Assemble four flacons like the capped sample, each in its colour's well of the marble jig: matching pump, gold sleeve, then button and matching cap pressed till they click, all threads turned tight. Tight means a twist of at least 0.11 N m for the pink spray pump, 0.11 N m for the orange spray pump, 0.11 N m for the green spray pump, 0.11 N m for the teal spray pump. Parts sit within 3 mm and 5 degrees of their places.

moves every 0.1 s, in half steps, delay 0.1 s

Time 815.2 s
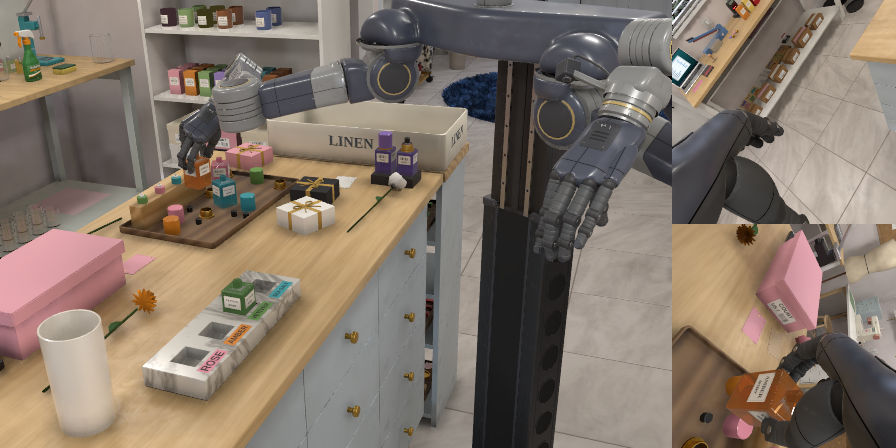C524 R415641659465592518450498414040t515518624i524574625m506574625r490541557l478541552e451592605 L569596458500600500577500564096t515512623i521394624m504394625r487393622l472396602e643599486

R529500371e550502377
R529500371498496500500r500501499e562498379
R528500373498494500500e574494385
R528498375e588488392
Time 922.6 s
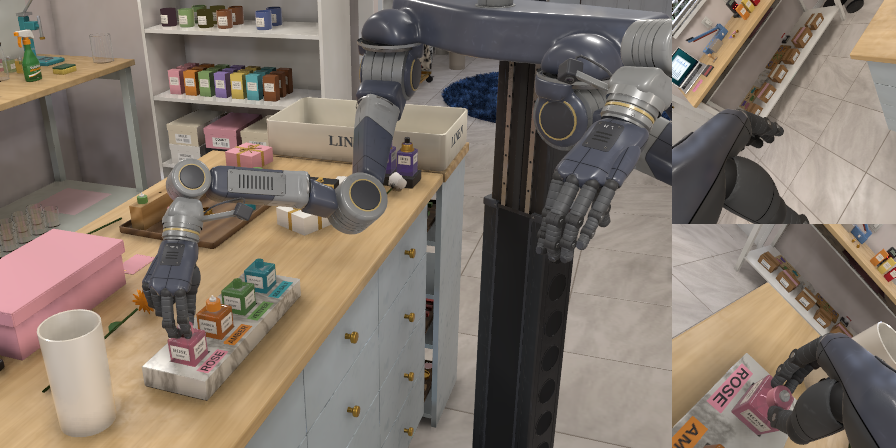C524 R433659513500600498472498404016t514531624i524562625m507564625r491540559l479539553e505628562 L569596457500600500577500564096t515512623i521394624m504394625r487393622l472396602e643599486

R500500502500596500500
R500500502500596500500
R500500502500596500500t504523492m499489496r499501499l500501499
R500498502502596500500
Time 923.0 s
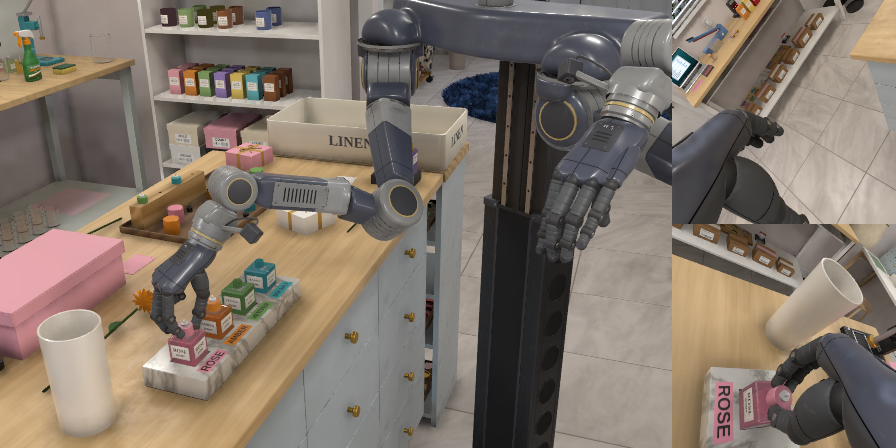C524 R433659513499600498415498447016t514531624i524562625m507564625r491541558l479540552e520631562 L569596457500600500577500564096t515512623i521394624m504394625r487393622l472396602e643599486

R500498502502596500500
R498500502500598502500m499489495r500501499l500501499
R498500504500592502500e471450467
R500498506500582500500t510523492m499488495r500502499
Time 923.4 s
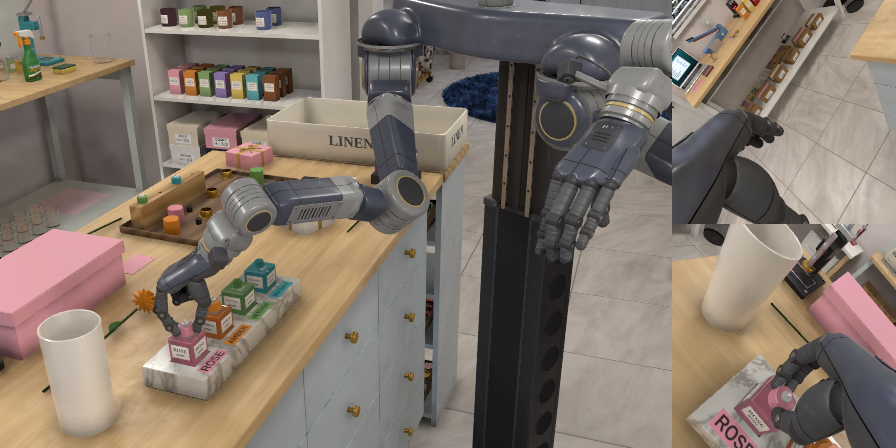C524 R433659512498600500401498516015t509532623i523560624m506564625r490542556l478542551e522625558 L569596457500600500577500564096t515512623i521394624m504394625r487393622l472396602e643599486

R500498508500560500500
R498498508500528500500t513523492m500487494
R500498508500508500500
Rt516524492i499493498m499486494
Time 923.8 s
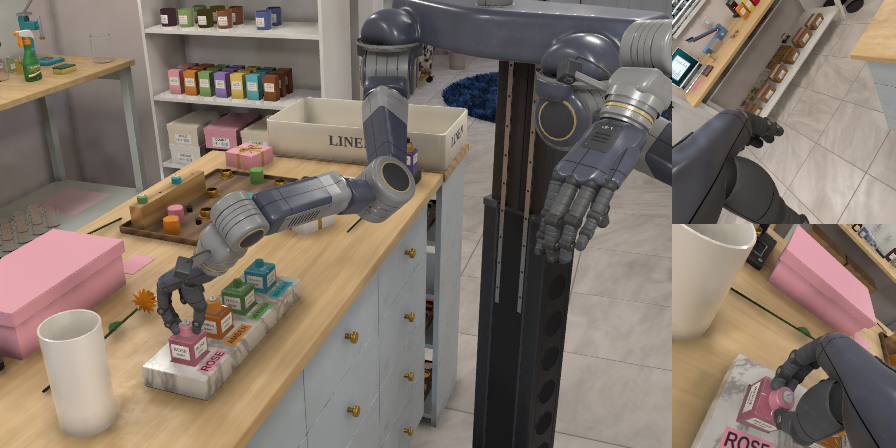C524 R433659512498600501413498548015t507532623i523559624m507565625r490543556l478542550e516617553 L569596457500600500577500564096t515512623i521394624m504394625r487393622l472396602e643599487

hold
Rt509512497i499496499m499493497
R500496506t499500500i499500500m501500500
Rt498499500i499501500m501502500
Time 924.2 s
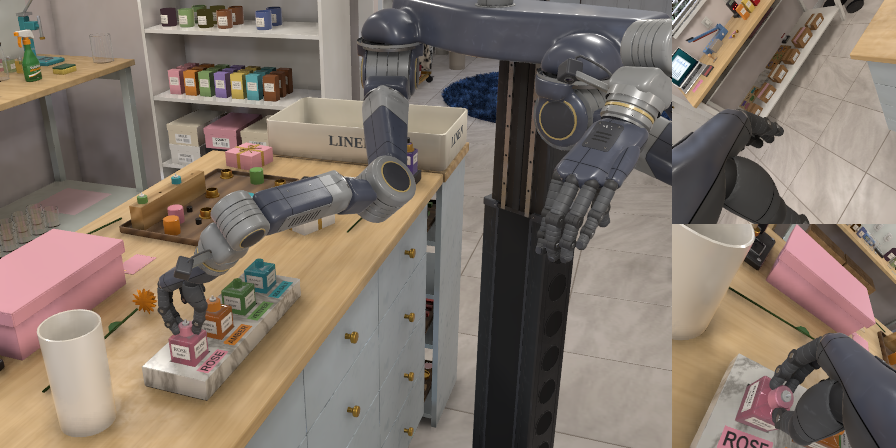C524 R433659512498600501413497549015t508532623i525559625m506565625r490543556l478542550e516617553 L569596457500600500577500564096t515512623i521394624m504394625r487393622l472396602e643599487

R500494506t500497500i499503500m501503500
R500480506t501497500i500504500m500504500
R500456504t503492500i500509500m500508500r500499502l500499501
R502438514t506492500i500509500m500504500r500497503l501498505
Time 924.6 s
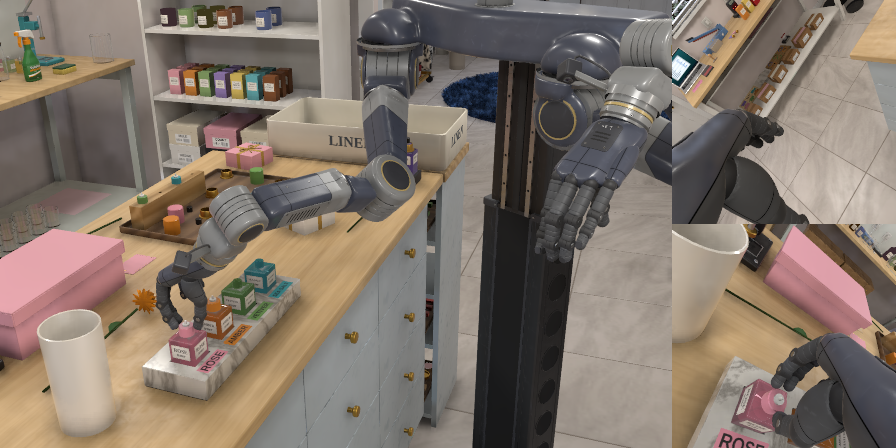C524 R433656513498600501413497549023t507528624i524563625m507569625r490543556l478542550e515617553 L569596457500600500577500564096t515512623i521394624m504394625r487393622l472396602e643599487

R501430536t506495501r500499505l500498504
R501442560t505498501r500499503l501498506e524502498
R502472582t503500500i500502500r500501505
R502500580i500501501r500499505l501499504
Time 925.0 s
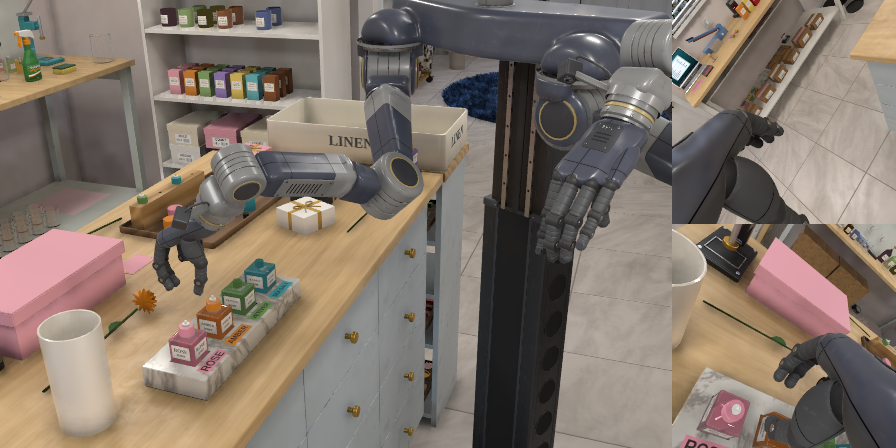C524 R433643522498600501413498549036t513521625i524571625m507572625r490541561l478539556e519615552 L569596457500600500577500564096t515512623i521394624m504394625r487393622l472396602e643599487

R501516558r500499505
R501516534t501500500r500500502
R500508514r500500501
hold
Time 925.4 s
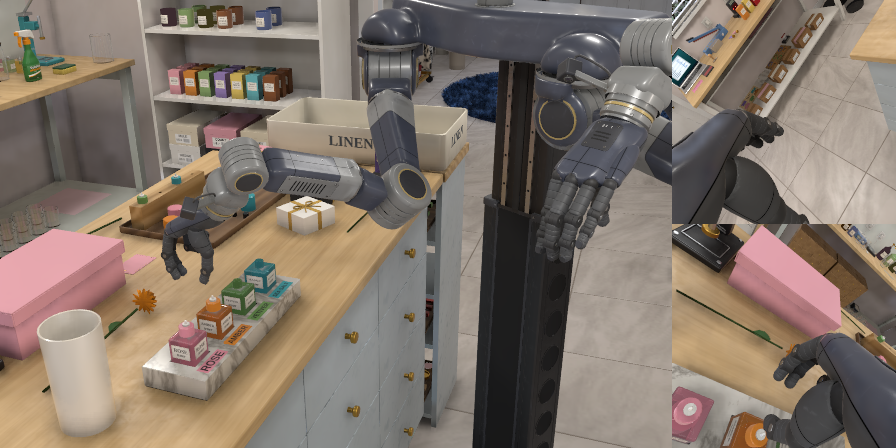C524 R433645533498600501413498549036t515521624i524572626m507572625r490540566l479539559e523622555 L569596457500600500577500564096t515512623i521394624m504394625r487393622l472396602e643599486

R500500502
hold
B496498500
B486494501
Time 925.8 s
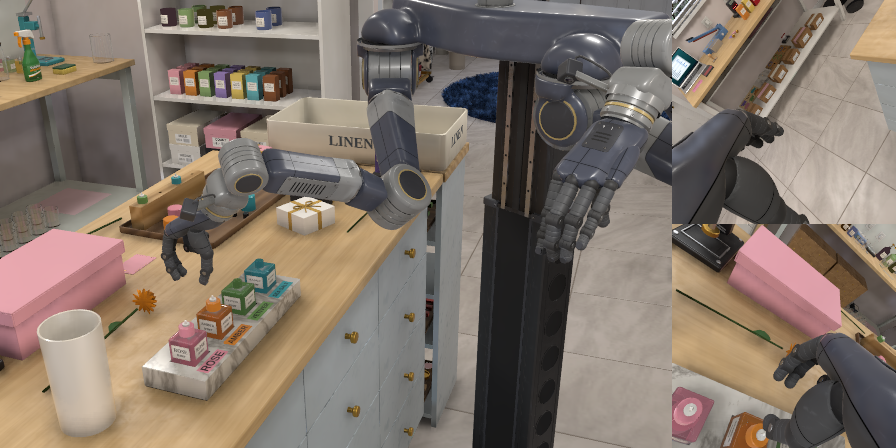C524 R433645533498600501413498549036t515521624i524572626m507572625r490540566l479539559e523622555 L569596457500600500577500564096t515512623i521394624m504394625r487393622l472396602e643599486

B473487502
B461481503
B453477504
B451476504
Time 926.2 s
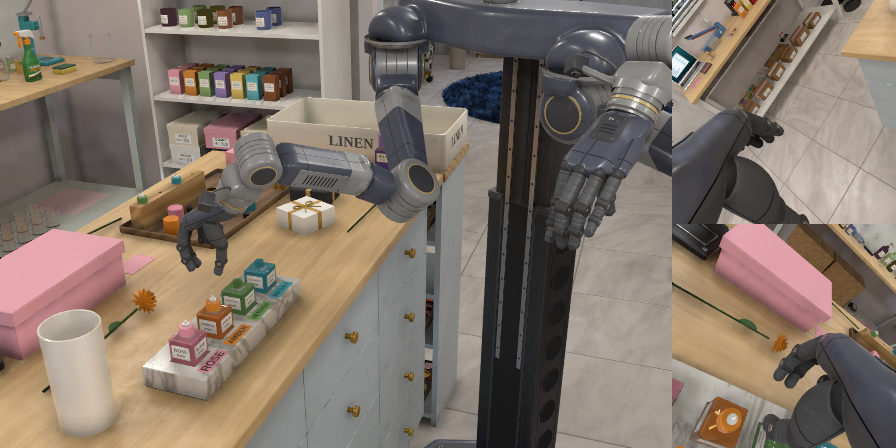C524 R440646545498600502413497548036t515521624i524572626m507572625r490540566l479539559e528622566 L576596470500600501576499565096t515512623i521394624m504394625r487393622l472396602e649599498

B454477504
B461481503
B472487502
B486493501
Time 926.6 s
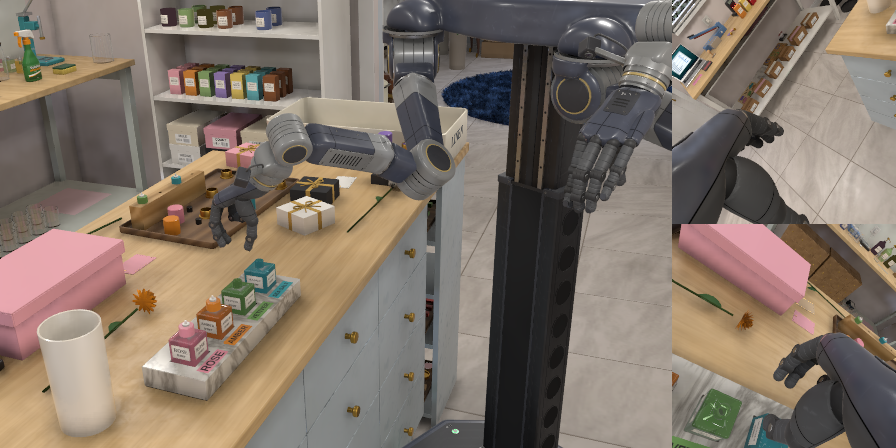C524 R450645564498600501412498548036t515521624i524572626m507572625r490540566l479539559e537622586 L587596492500600500575500566096t515512623i521394624m504394625r487393622l472396602e659599519

hold
hold
hold
hold
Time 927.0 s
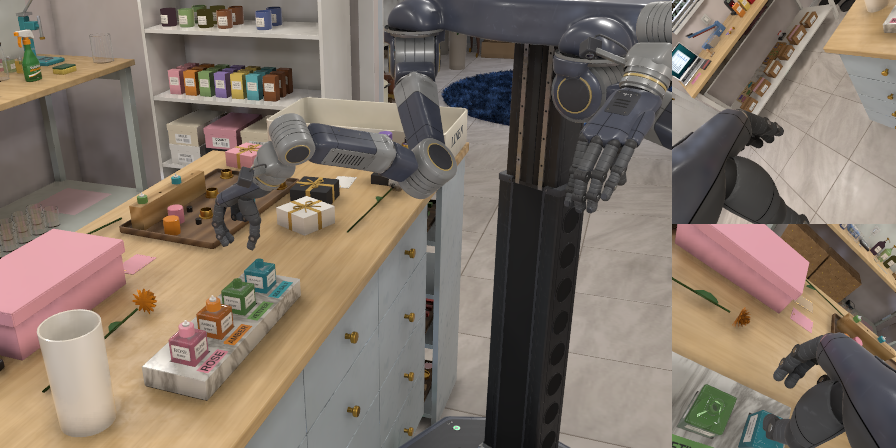C524 R450646564498600501412498547036t515521624i524572626m507572625r490540566l479539559e539622590 L587596492500600500575500566096t515512623i521394624m504394625r487393622l472396602e660599523

hold
hold
hold
hold
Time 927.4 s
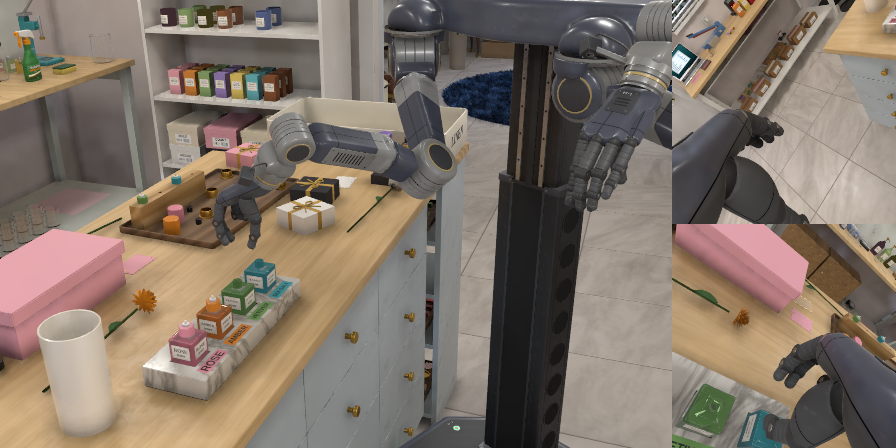C524 R450645566498600501412498547036t515521624i524572626m507572625r490540566l479539559e539622590 L587596493500600500575500566096t515512623i521394624m504394625r487393622l472396602e660599523

hold
R498496506
R485482528500498500500
R469470553500496500500
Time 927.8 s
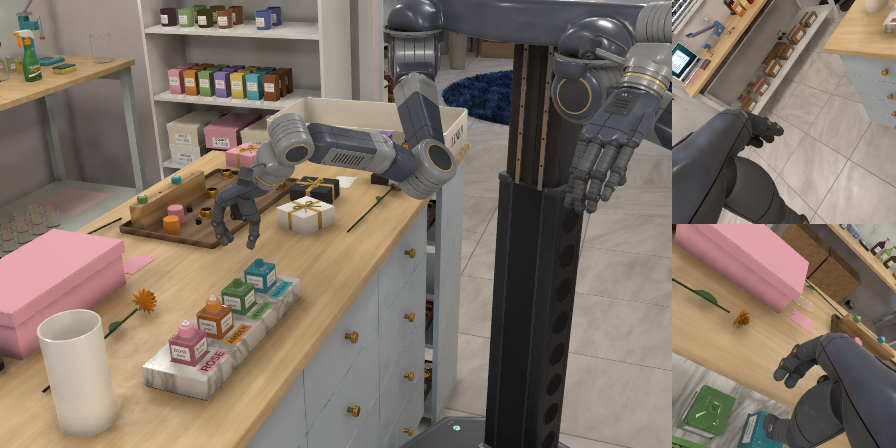C524 R449645566498600501412498547036t515521624i524572626m507572625r490540566l479539559e539622590 L587596492500600500575500566096t515512623i521394624m504394625r487393622l472396602e660599523

R448474581498494500500
R432488603498490500500e460506507
R424496615500488500500e452506509
R424498617500486500500e444504511
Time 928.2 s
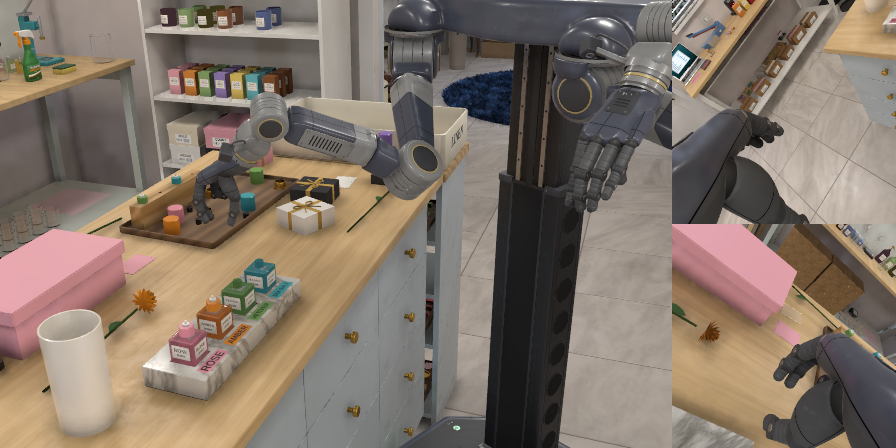C524 R437641584498600501409498542036t515521624i524572626m507572625r490540566l479539559e532623590 L587596493500600500575500566096t515512623i521394624m504394625r487393622l472396602e660599523

R426500615500484500500e436500515
R426500615500484500500e428494519
R426498617500482502500e422490522
R424498617500482502500e415486530
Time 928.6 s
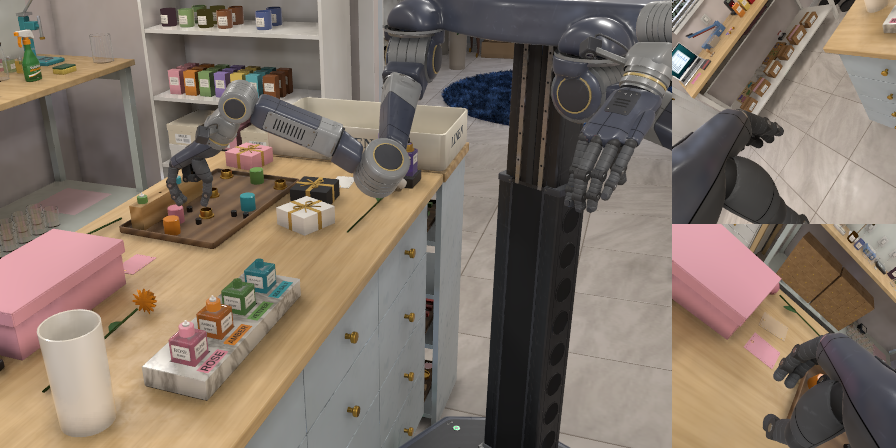C524 R420641609499600500405499531036t515521624i524572626m507572625r490540566l479539559e518622593 L587596493500600500575500566096t515512623i521394624m504394625r487393622l472396602e660599523

R424500617500482500500e409482538
R426500615500482500500e407476548
R426500615500484502500e409474558
R424502615500484502500e411470568
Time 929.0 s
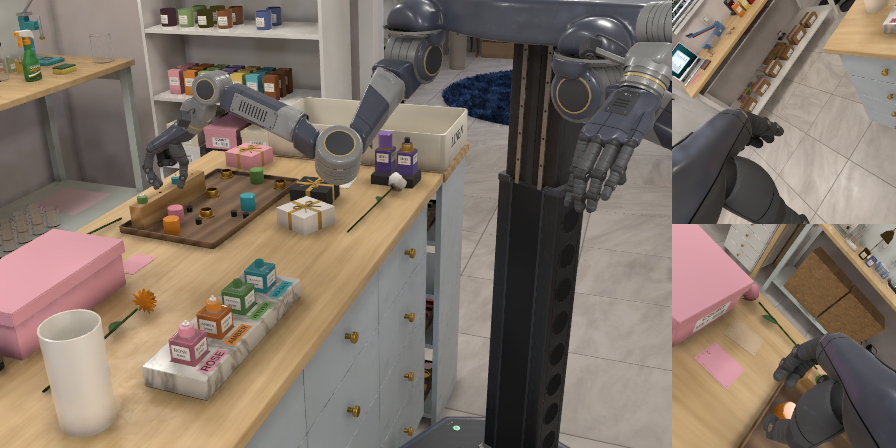C524 R402640635499600500402499517036t515521624i524572626m507572625r490540566l479539559e497618602 L587596493500600500575500566096t515512623i521394624m504394625r487393622l472396602e660599523

R426508615500484500500e414470580
R426514613500486500500e422470592
R430530605500488502500e438476595
R440548589500492502500
